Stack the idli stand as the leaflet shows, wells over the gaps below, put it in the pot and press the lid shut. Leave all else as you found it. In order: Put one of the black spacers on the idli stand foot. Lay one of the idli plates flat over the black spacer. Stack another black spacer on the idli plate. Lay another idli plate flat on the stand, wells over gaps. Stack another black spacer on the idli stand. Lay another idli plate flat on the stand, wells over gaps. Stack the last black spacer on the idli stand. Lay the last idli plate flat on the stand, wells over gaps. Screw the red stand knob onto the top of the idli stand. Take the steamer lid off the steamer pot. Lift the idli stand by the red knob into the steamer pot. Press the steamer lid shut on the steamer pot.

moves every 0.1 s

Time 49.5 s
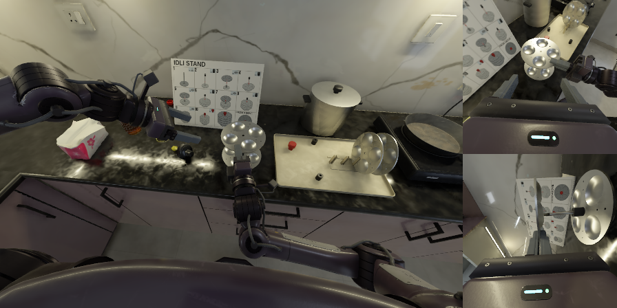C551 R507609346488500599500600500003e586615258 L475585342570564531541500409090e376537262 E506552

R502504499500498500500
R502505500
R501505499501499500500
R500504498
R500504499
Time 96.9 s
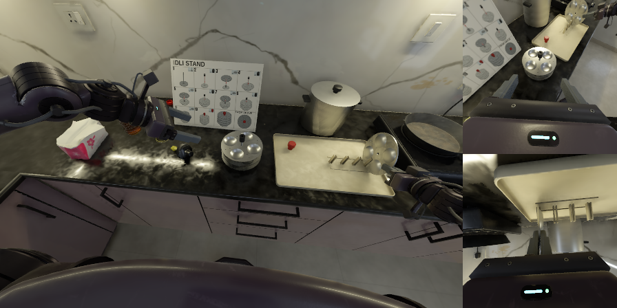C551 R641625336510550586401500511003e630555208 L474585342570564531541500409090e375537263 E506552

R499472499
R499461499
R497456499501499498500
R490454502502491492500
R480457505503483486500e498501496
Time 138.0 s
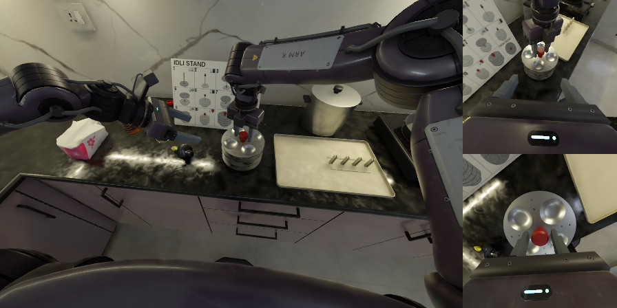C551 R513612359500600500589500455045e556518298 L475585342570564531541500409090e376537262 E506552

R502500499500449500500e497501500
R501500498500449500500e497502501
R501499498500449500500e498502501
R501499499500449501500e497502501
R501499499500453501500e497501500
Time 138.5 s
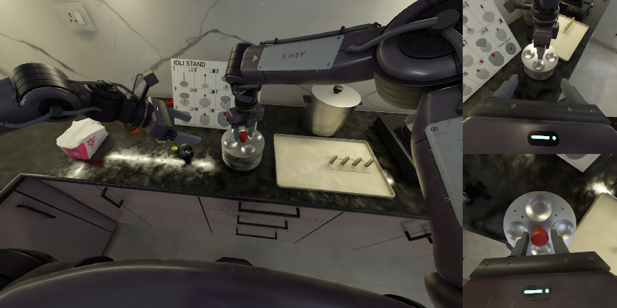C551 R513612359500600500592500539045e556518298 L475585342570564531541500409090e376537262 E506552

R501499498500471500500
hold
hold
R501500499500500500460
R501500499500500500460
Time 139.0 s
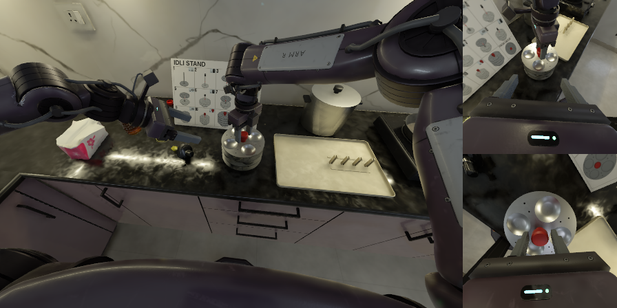C551 R513612359500600499572500569045e556517298 L475585342570564531541500409090e376537262 E506552

R501499498500500500460
R501499498500500500461
hold
hold
R502499498500504500500
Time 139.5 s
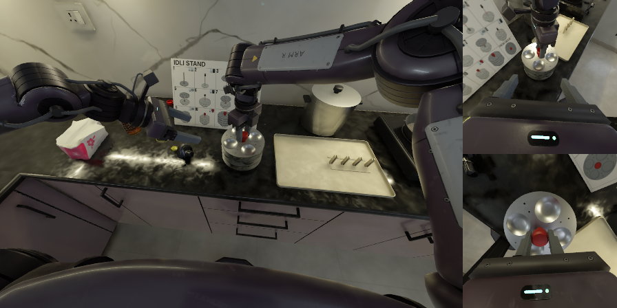C552 R513612359500600499573500569032e555517297 L475585342570564531541500409090e376537262 E506552

R502499498500522500500
R501499498500541500500
R501499499500549500500
R501499499500550500500
R501500499500551500500
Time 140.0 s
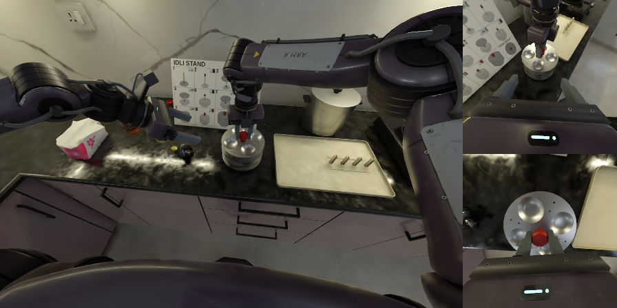C551 R513612359500600499600500496032e558522300 L475585342570564531541500409090e376537262 E506552

R501500499500551500500
R501500499500551500500e499506502
R501500499500551500500e496501500
R501501498500551499500e496501500
R501501498500551500500e496504502
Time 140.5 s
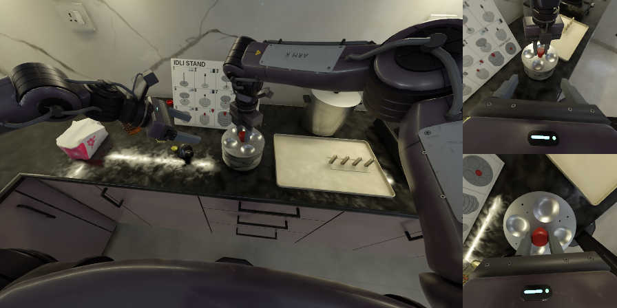C551 R513612359500600500554500416032e559525301 L475585342570564531541500409090e376537262 E506552

R501501498500551500500e496502501
R501501498500551500500e495502501
R501501498500551500500e496502501
R501501498500551500500e496502501
R501501498500552500500e496502501
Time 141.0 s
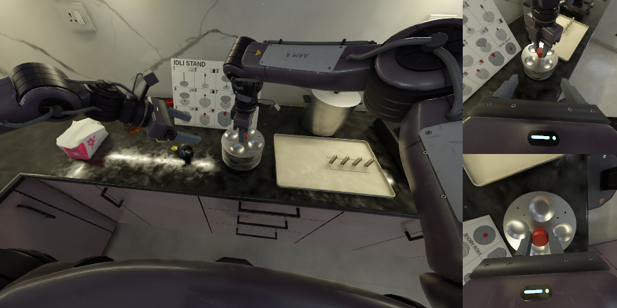C551 R513612359500600500461500408032e560525301 L475585342570564531541500409090e376537262 E506552

R501501498500548500500
R502501499500530500500
R502501499
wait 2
R501503498
R501505498
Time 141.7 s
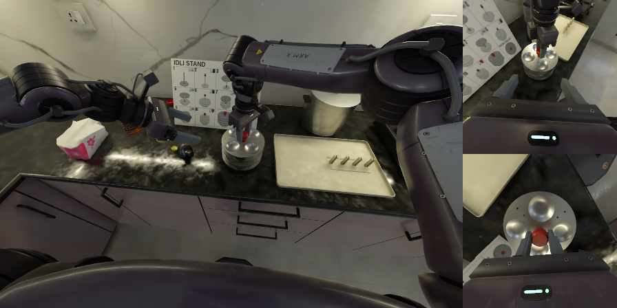C551 R513612359500600500431500428032e560527302 L475585342570564531541500409090e376537262 E506552

R501508498
R501511498
R501513498500504500500
R501513498499512500500
R501514498499518500500
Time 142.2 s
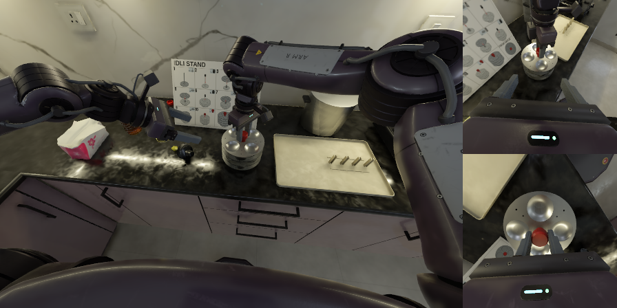C551 R513612360500600500425500434032e560528303 L475585342570564531541500409090e376537263 E506552

R501514498499520500500
R501514498499520500500
R501514498499520500500
R501514498499521500500
R502513498499521500500
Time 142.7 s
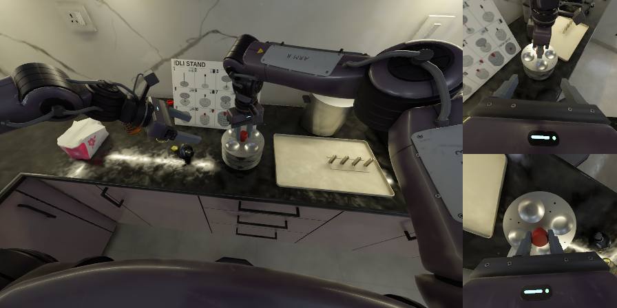C551 R513612360500600501408500461032e560531304 L475585343570564531541500409090e376537264 E506552

R502513498499521500500
R502513498499522500500
R502513498499522500500
R501513498499521500500
R501513498499521500500
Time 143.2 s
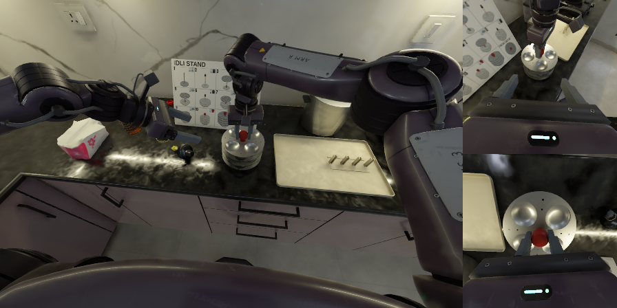C551 R513612360500600501400500501032e561533304 L475585342570564531541500409090e376537263 E506552

R502513497499521500500
R502513498499517500500
R502513498498509500500
hold
hold
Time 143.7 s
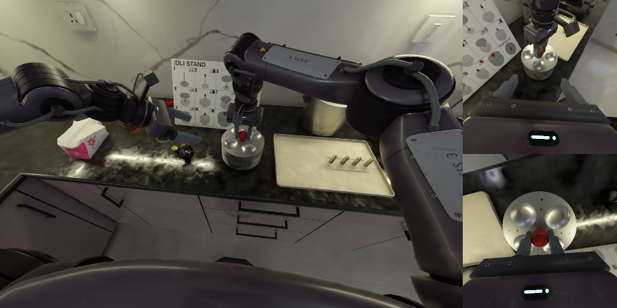C551 R513613360500600500403500523033e561535305 L475585342570564531541500409090e376537263 E506552

R502508498499501500522 L490502498503507505500
R502505498e499498499 L478503495506515510500
R502504498 L468504493508521515500
L462506491510525519481
R501499497500501500500 L460505490512527520500
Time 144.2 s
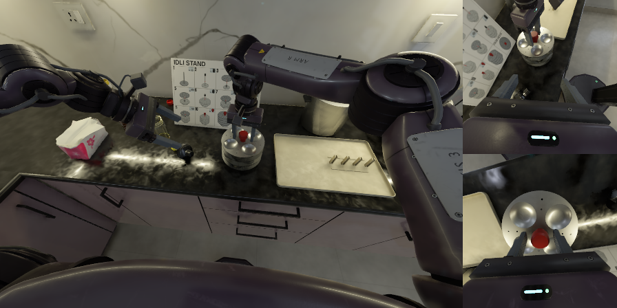C552 R513614359500600499403500523055e561534303 L462587339563575520510517402090e376536260 E506552

R501496496 L460505489513528521464
R501485497e495488497 L461506490514528521500
R501475499501498500500e491477494 L462506491515528520500
R501473500502491498500e488474492 L463506493515527520500
R502478499503483496500e490476491 L465506494516527521500
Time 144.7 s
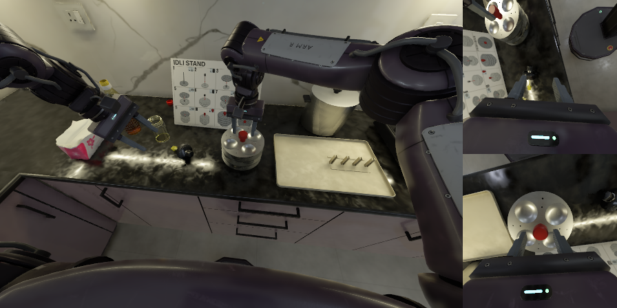C551 R513605359501600501402501518055e559525301 L440590335540590515452535419054e376532258 E506552

R503486500505474494500e493481493 L469506495516527521500e500491489
R503493501507467493500e497486494 L472506495517527520500e501486482
R503496501507465492500e498488494 L474505496518527519500e500486475
R503496502507464492500e499487494 L476505496518527518500e500489471
R502496502507464491500 L478505496518526517500e502488467
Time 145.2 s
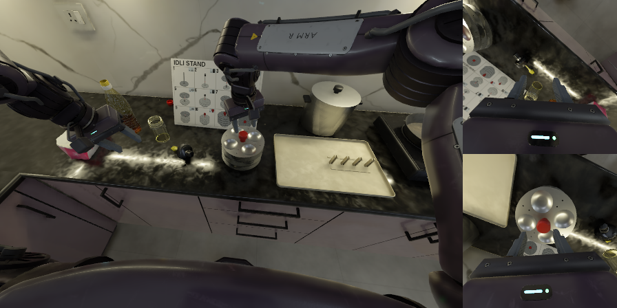C551 R514601360510598516409515461055e559515297 L425594334517593531410528468054e376527247 E506552

R501495502506464491500 L480505496519526517500e505485462
R501494502506464490500 L482505496519525516500
R501493503506464490500 L485505496518523514500
R501492504506464489500 L490504497514519510500
R502491506506465488500e498486490 L494502498510513507500
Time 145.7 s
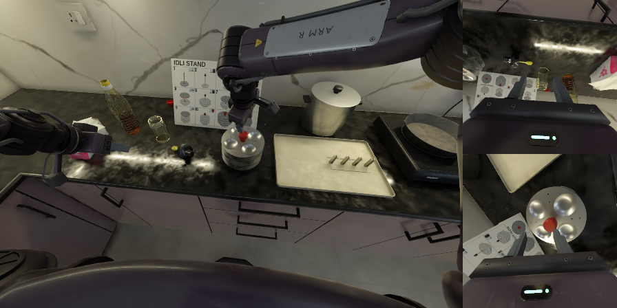C551 R514598362511594533453534419055e561508293 L416597333512584553401506513054e381519227 E506552

R501491507505465487500e497486489 L497501499505507504500
R500490507505465486500e498487490
R501489509505465486500e499489491
R502487511505466485500e504495496
R502486516506466484500e505500500
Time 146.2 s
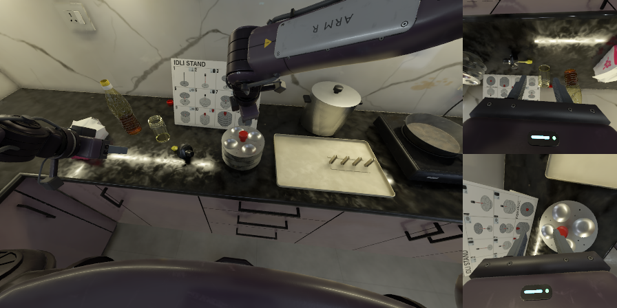C551 R515592368506587549529546416055e562501287 L415597333513581557403500522054e382519224 E506552

R501488521505466483500e503503503
R501489528506467482500e498506505
R501491535507468481500e499514511
R500495542507469479500e497522517
R501499545507470479500e495526519
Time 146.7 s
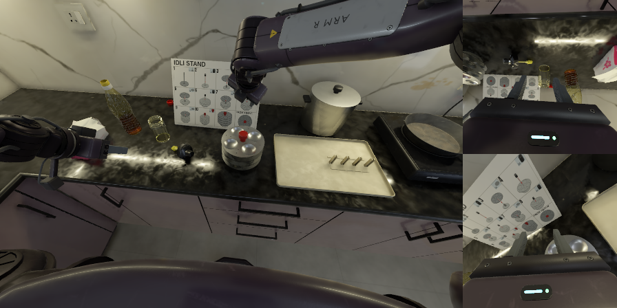C551 R514587386501579561585531457055e562506292 L415597333513581557402500522054e382519224 E506552

R500501543508471478500e494527517
R500503539509473479500e493528516
R500502529508480483500e494523512
R501501518506487488500e496517509
R500499508503493494500
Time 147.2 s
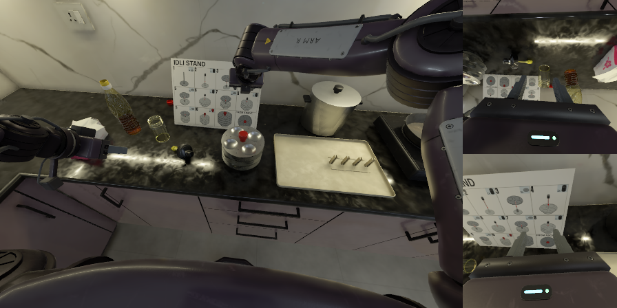C551 R514588405499571571600502500055e560518298 L415597332513581557402500522054e382519224 E506552

R501500501501497498500
hold
R501499498
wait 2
L502499499
hold
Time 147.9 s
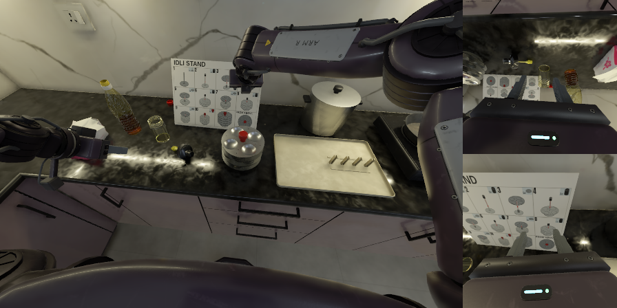C551 R514588405499570571600500502055e560519298 L415597333513581557402500522054e382519224 E506552

hold
hold
B501497499
B503490497
B506479494
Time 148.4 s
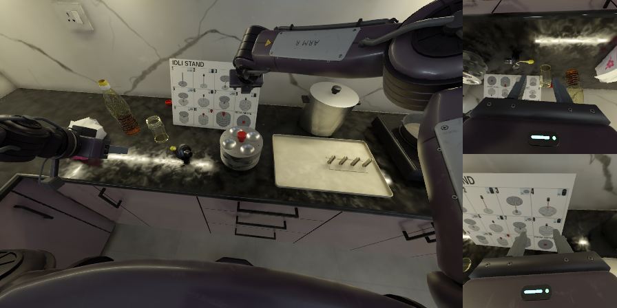C551 R514588406499570571600499502055e560519299 L416597333513581557402500522054e382519224 E506552

B509467491
B511457488
B513449486
B515444485
B516440484
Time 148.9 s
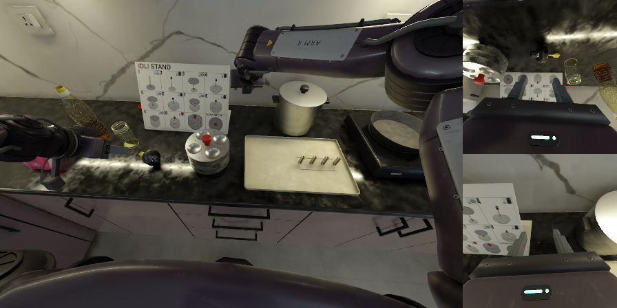C551 R515589406498570571600500502055e556518298 L415597333513581557403500522054e378519223 E506552

B516438483
B516438482
B516440483
B515444484
B514450486
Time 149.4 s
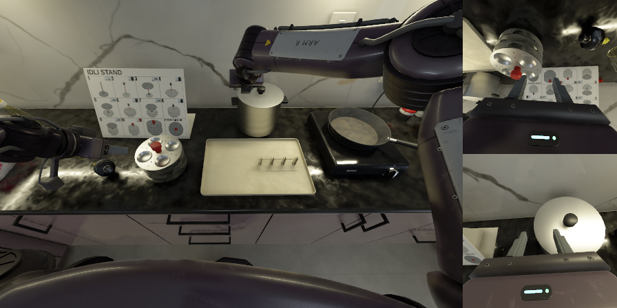C552 R514589405498570571600500502055e555518298 L415597332513581557402500522054e378519223 E506552

B511458488
B509467491
B506478494
B503489497
hold
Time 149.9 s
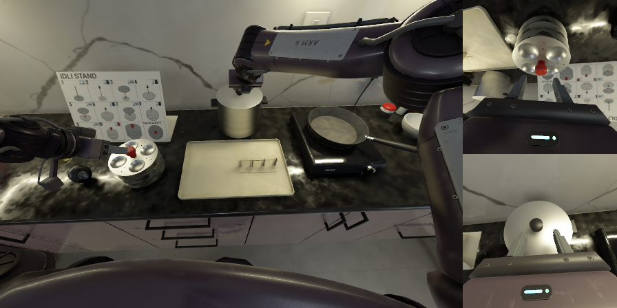C551 R513588405498570571600500502055e558518298 L414597332513581557402500522054e380519224 E506552

hold
hold
hold
hold
hold
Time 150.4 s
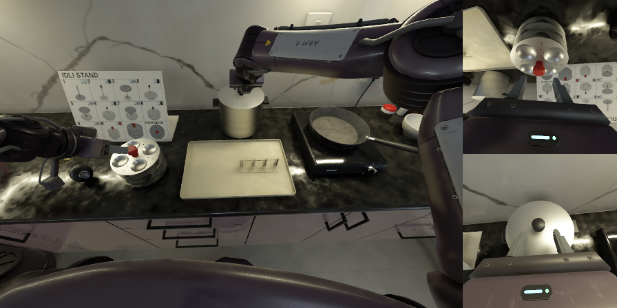C551 R514589406499570571600500502055e560519298 L415597333513581557402500522054e382519224 E506552

hold
hold
R500500499
R499505506501499500500e496513506
R497512513e493524510
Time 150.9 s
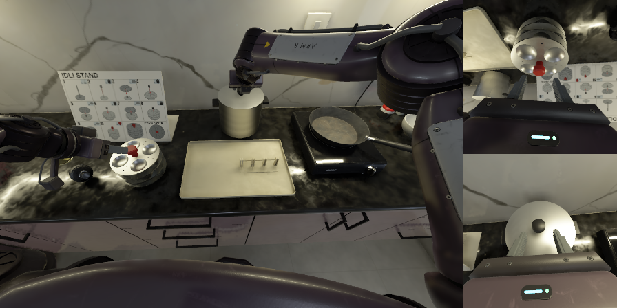C551 R513590408498570572600500503055e560520300 L415597333513581557402500522054e382519225 E506552

R497517518501499500500e490532512
R498519520e487535510
R499516516e486532508
R500511511e487522503 L501499498
R501505504
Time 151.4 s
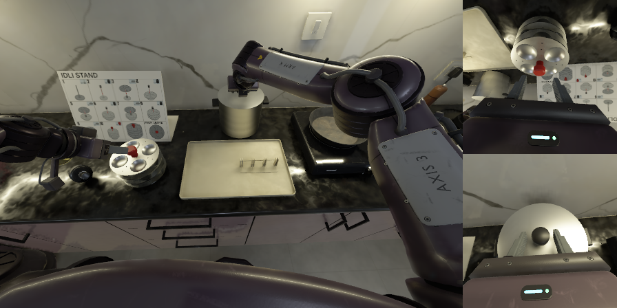C552 R512599417498570572600500504055e554535304 L415597332513581557402500522054e382519224 E506552

hold
hold
R502499498500500500460
R502499499500500500460
R501499499500500500460
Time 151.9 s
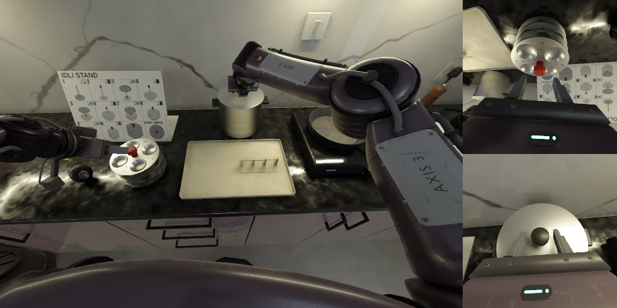C551 R512599417498569572600499504055e553536304 L415597333513581557402500522054e382519224 E506552

hold
hold
R501499497500500501460
R500499497500500501490
R500499497500500501490
R500499497500500501490
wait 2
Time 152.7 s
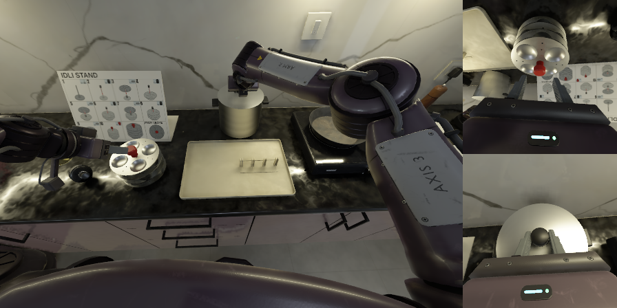C552 R512599417498569572600499504035e553536304 L415597332513581557402500522054e382519224 E506552

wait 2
R500497497
R500494498
R501488498
R501481498
R501482497
R501484498
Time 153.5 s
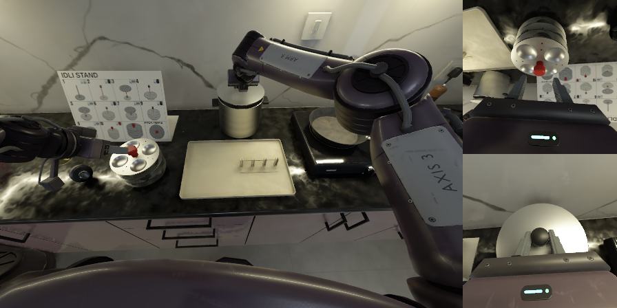C551 R512593417497570572600500504035e553533303 L415597332513581557402500522054e382519224 E506552

R502489499
hold
hold
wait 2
R502498497
hold
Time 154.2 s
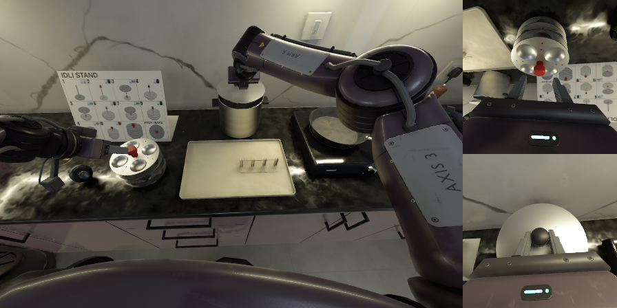C551 R512591417497570572600500504035e553532303 L415597332513581557402500522054e382519224 E506552

hold
hold
R514498497
R529497496
R543496496
R550496496 L503500499
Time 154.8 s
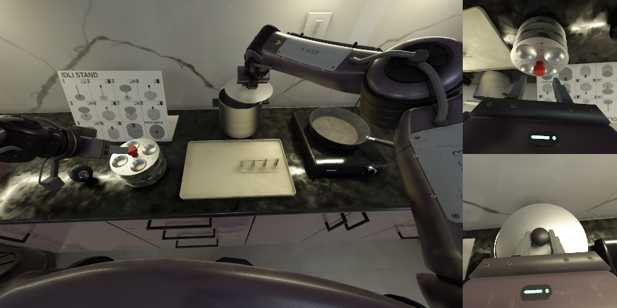C552 R523590416497570572600500504035e564529302 L415597332513581557402500522054e382519224 E506552

R554496496 L503508504
R554495496 L503516511
R553496496 L503523516
R553497496500500499500 L503525517
R552496496e526497489 L504521514
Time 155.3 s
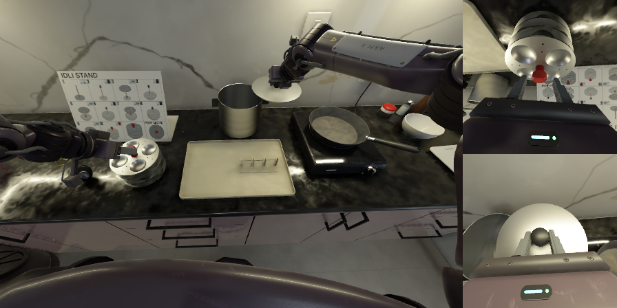C552 R552589415497570572600500504035e584526297 L416607339513581557403500522054e377525235 E506552

R549495496e521498490 L504515509501499500460
R539496496e516501493 L502507503501499500460
R527496496e510502496 L501501500500500500460
R513497497e503502499
Re498502502
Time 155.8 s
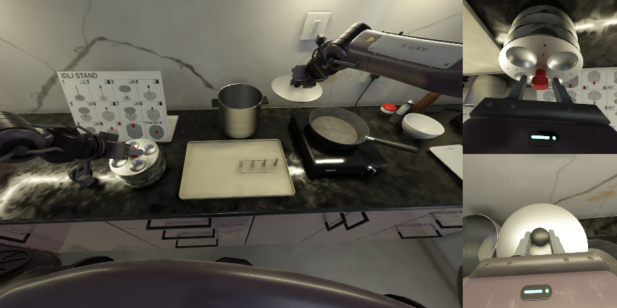C551 R569588414497570572600500504035e593526292 L417611342513581557402500522046e375529239 E506552

R500499499 L499499499500500500460
L500499498500500500467
hold
hold
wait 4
R500498499
